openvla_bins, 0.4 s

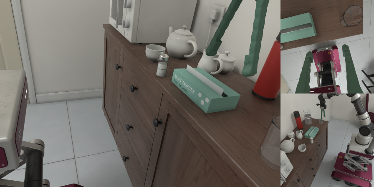R 187 -71 428, -11 86 50, 37 50 -78, 96. Camera 1117, 12 -86 -50

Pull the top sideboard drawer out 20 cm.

91 123 174 133 134 118 178
